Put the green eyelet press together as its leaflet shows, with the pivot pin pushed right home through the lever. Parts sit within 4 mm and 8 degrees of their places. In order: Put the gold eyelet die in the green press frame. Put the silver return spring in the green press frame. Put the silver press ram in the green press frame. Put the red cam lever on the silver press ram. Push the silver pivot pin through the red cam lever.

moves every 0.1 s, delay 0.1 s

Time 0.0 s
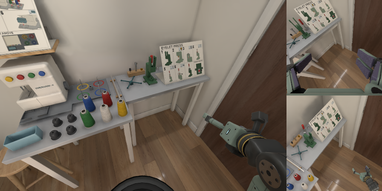C541 R576591313517555582590526464120e565643234

hold
R500496500498500500500e509489496
R500489500494500501500e524471489
R500482499489500502500e538448483
R500476499485500503500e543430480
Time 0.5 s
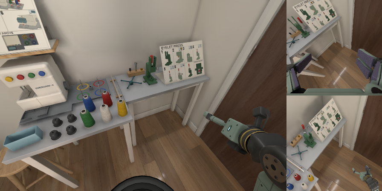C541 R576588313516560578589525462120e570637232

R500477499486500503500e534431484
R500483499489500503500e521449491
R500491499494500502500e510473496
hold
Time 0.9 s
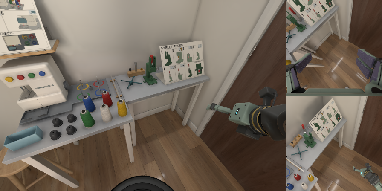C541 R576580313513575565588521458120e585611225

hold
hold
R500499500
R500494500e500495500
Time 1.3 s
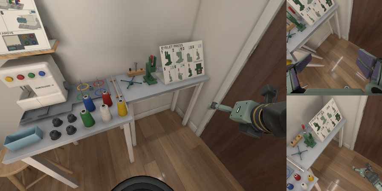C541 R576579313513575565588521458120e585608225

R499489500e500488500
R499486500e500486500
R500491500e500491500
Re499496500
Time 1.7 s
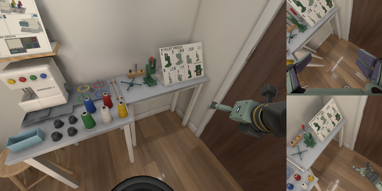C541 R576579313513575565588521458120e586608225

hold
hold
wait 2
B501499500
B502497501
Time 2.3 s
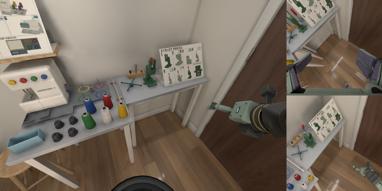C541 R576580313513575565588521458120e585608225

B505493503
B508489504
B511485505
B514482506
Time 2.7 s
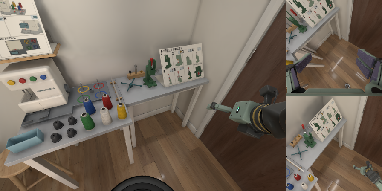C541 R576580313513575565588521458120e585608225

B517478508
B519475509
B521471510
B523469511
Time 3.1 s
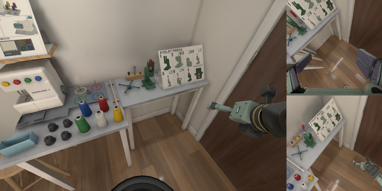C541 R576580313513575565588521458120e585608225

B526466512
B527465513
B529462513
B530460514
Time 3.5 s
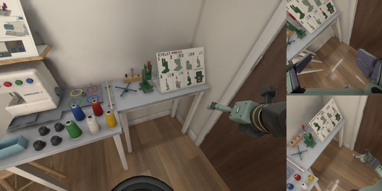C541 R576580313513575565588521458120e585608225

B531459515
B532458515
B533457515
B534456515
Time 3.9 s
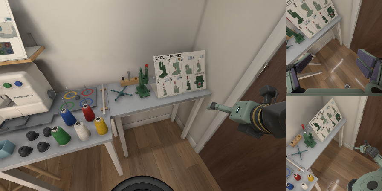C541 R576580313513575565588521458120e585608225

B534455516
B534456516
R500499500 B533456516
B532457515
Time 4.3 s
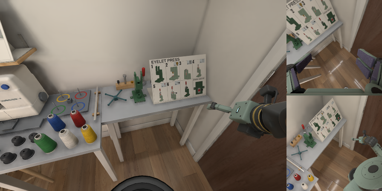C541 R576580313513575565588521458120e587608227

B531459514
B531460514
B529462514
B527464513
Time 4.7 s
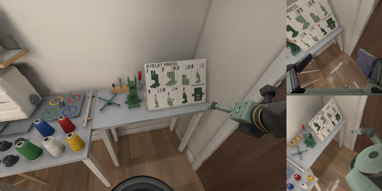C541 R576579313513575565588521458120e585608225

B525467512
B523470511
B521473510
B518475508
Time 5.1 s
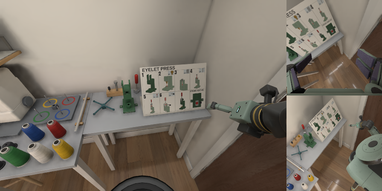C541 R576579313513575565588521458120e585608225

B516479507
B513482506
B510487505
B507490504
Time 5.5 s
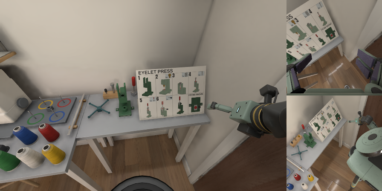C541 R576580313513575565588521458120e585608225

B505494502
hold
hold
hold
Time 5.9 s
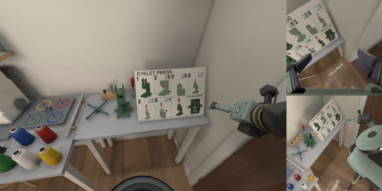C541 R576580313513575565588521458120e585608225

hold
hold
R491499506499501500460e504490497
R482499513499502501460e506475495
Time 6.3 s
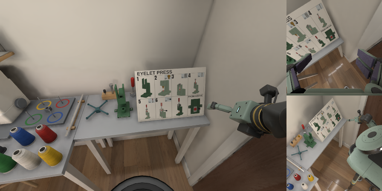C541 R576579313513575565588521457120e585608225

R471498521498503501460e509455495
R463497527497504501500e511439500
R458498530497504502500e511442517
R457498530497504503500
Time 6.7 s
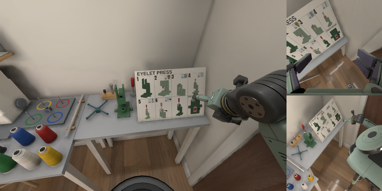C541 R565579321516577561586520452120e589590224

R457498531497504502460
R458497530497504502460
R457497531498505502460e496460554
R457497531498505502460e491461554
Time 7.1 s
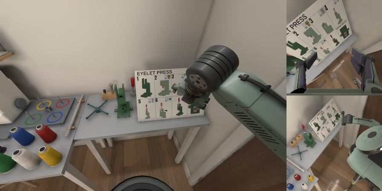C541 R544577336518581555581520445092e592570244

R457497530497504502460e486465555
R458498529497504502460e481469553
R458498530497504502467e477471551
R457497530497504502500
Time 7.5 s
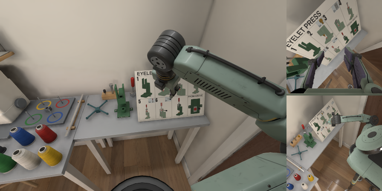C541 R525577349520585550576519438055e586554268

R457497530497504502500
R458497530498504502500
R459498530498504502500e465491547
R457499531497505502500
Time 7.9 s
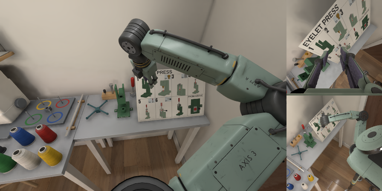C541 R507575363521587544571518432036e573544289

R459501531497505502500
R458502531497504502500
R458504531497505502500
R459507532497505502500e455499531
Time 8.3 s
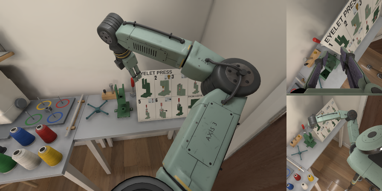C541 R488576376522590537565515426036e555542308

R462512532496505502500e456504528
R463516532496506502500e454508527
R466522532496506502500e457512523
R469528532496506503500
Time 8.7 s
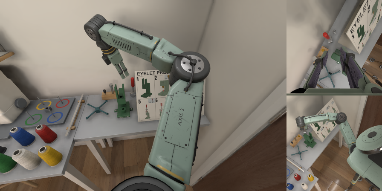C541 R472581390523593529557511419036e534543321

R475535529495506503500e462518518
R481541526495506502500e468520514
R487544523496506502500e473524513
R491548521496506502500e476528512
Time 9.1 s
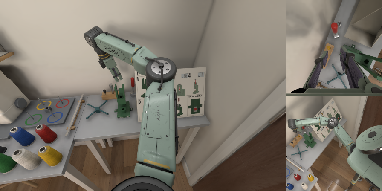C541 R461597402522596519549506413036e516550330

R493549520496506502500e476529510
R493545518496505502500e475527508
R495535514497503501500
R498524509498502501500
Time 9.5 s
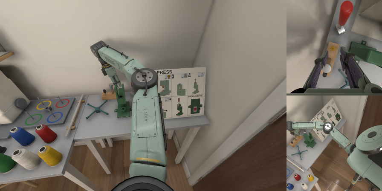C541 R458616410521597510541501409036e504562334

R500512505
hold
hold
hold
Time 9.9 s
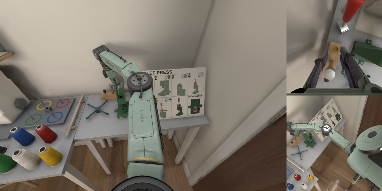C541 R457620411521597509540500408036e500566335

hold
R503508500
R505516501500501500500
R507521501
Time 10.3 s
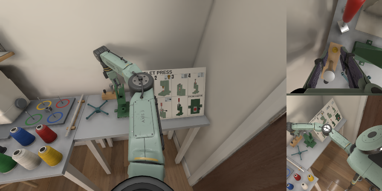C541 R458622412521597509540500408036e501567335

R506520501
R505517501
R503512501
R501507500
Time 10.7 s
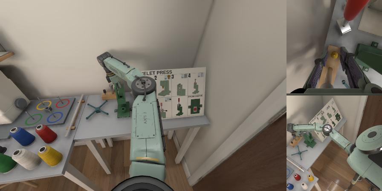C541 R460630412521597509539500408036e503571335

R500502500
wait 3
R500501500500500500482
hold
hold
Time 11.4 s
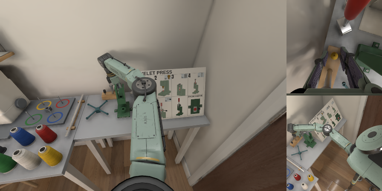C541 R461631412521597509539500408036e504572335

hold
hold
hold
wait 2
R500491500
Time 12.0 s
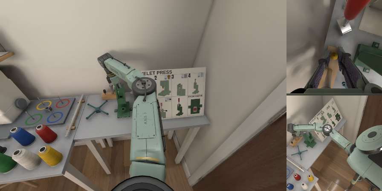C541 R461631412521597509539500408021e504572335

R500482499e498487500
R498480494501499498500
R496482487503499495500
R491480477505498491500
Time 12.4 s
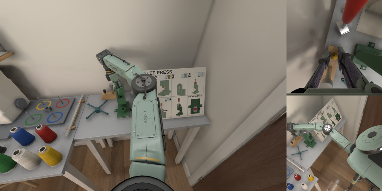C541 R460625411522597510540500408021e504568335

R487478471505497489500
R484481474503496490500
R483488479501496492500
R486496474500492495500e500490498
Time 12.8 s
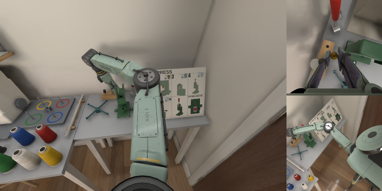C541 R456618401533593517543502410021e506561334

R490501464499488498500e516490497
R496504455498485500500e529493496
R499507451497483501500e531496496
R501509448497482501500e533496494
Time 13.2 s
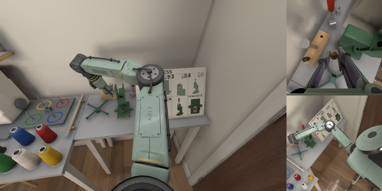C541 R451617386535591524558499419021e511557333

R503510448496482501500e531499494
R504511448496482502500e531501493
R506511450496482503500e530502492
R509511458495485503500
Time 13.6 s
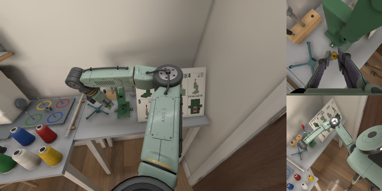C541 R452621363526592529579498438021e525556330

R511511467495488504500
R513515476494489505500
R514518484493491505500
R510519490493493503500
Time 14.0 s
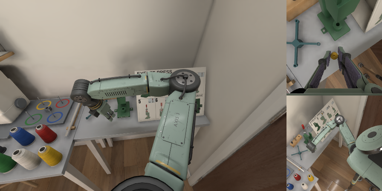C541 R456626348514595527590499456021e538560326

R506518494495495502500
R502514498497497501500
R501511500e502504500
R500508500e501500500
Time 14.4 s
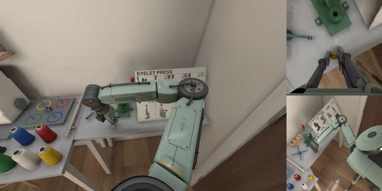C541 R459634345509597521593500463021e544566324

R500505500
R500503500
hold
hold
R500502500500500500513
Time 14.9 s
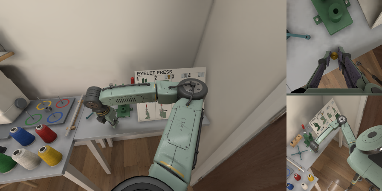C541 R459636345509597521593500463021e544566325

hold
hold
hold
hold
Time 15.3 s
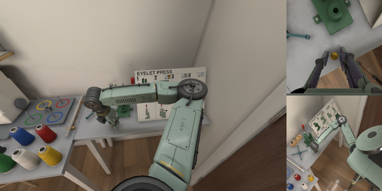C541 R459636345509597521593500463034e544567324

hold
R500500500502500500500
R499499500505500499500
R499499499509500496500
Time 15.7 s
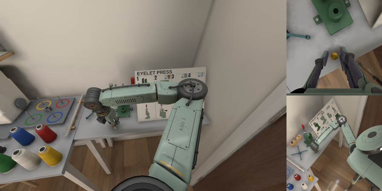C541 R459636345509597523593500463034e544566324

R499500498513501494500
R500500498515501494500
R500500498515500494500
R499500498516500493500
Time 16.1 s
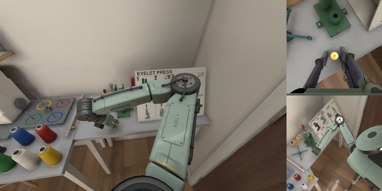C541 R459636344517590541593500462034e538562327

R499500498517500493500
R499500498516500494500
R499500498516500494500
R499501498516500493500e461492507
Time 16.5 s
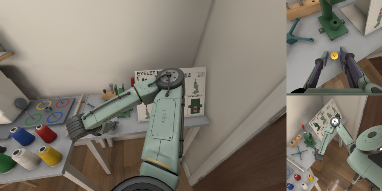C541 R459636343525575561593500462034e526559330

R499501497516500493500e453486504
R499500498516500493500e455491503
R499501498516500493500e456499503
R499502498516500494500e453500500
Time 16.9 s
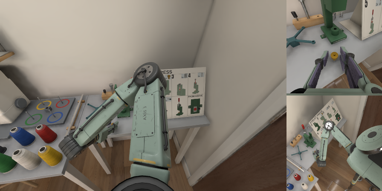C541 R459637342531554578593500463034e509555332

R499502498516500494500e450497497
R499501499513501495500e455496494
R499500499509501496500e465494493
R500500499505500497500e479495495
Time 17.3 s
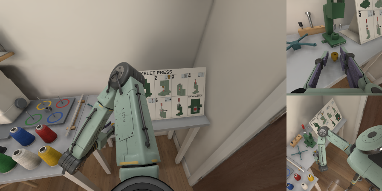C541 R458637342535534587593501463034e489555331

hold
hold
hold
hold
hold
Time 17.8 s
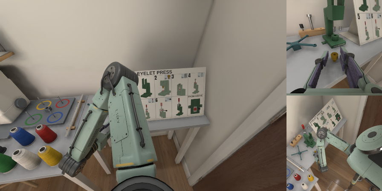C541 R458637342535531588593500463034e483554330

R501500501
R502500502
hold
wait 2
R500500500500501501483
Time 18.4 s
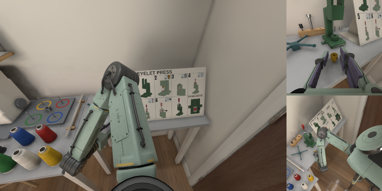C541 R459637342535531588593500463034e484553330

hold
R500500500500500500500
hold
hold
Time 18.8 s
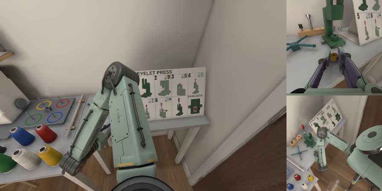C541 R459637342536531588593500462021e484553330

hold
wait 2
R500493501
R501487504500501500500
R504486512500504500500
